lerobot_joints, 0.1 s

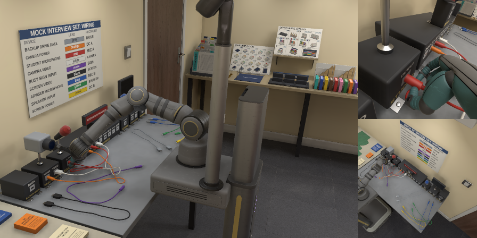R joints 4 68 40 81 80 -71 -8, 607 92 30, 50 6 -86, 11 -99 0, 6, tips 14 26 90, 15 51 92, 5 38 52. Torso joints 573. Base. Camera -300 1220 806, 31 -88 -36, -94 -35 4
{"j1.pos": 4.3, "j2.pos": 68.1, "j3.pos": 40.3, "j4.pos": 80.9, "j5.pos": 79.7, "j6.pos": -70.8, "j7.pos": -8.5, "grip.pos": 8, "thumb_x.pos": 14.4, "thumb_y.pos": 25.9, "thumb_z.pos": 89.5, "index_x.pos": 15.0, "index_y.pos": 51.5, "index_z.pos": 92.4, "middle_x.pos": 5.4, "middle_y.pos": 38.3, "middle_z.pos": 52.1, "t1.pos": 573.2, "forward.pos": 0.0, "left.pos": 0.0, "turn_left.pos": 0.0}

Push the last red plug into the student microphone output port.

{"j1.pos": 4.3, "j2.pos": 68.1, "j3.pos": 40.3, "j4.pos": 81.1, "j5.pos": 79.7, "j6.pos": -70.8, "j7.pos": -8.4, "grip.pos": 14, "thumb_x.pos": 13.9, "thumb_y.pos": 21.3, "thumb_z.pos": 89.6, "index_x.pos": 14.5, "index_y.pos": 56.0, "index_z.pos": 91.5, "middle_x.pos": 5.4, "middle_y.pos": 37.8, "middle_z.pos": 54.1, "t1.pos": 573.2, "forward.pos": 0.3, "left.pos": 0.0, "turn_left.pos": 0.0}
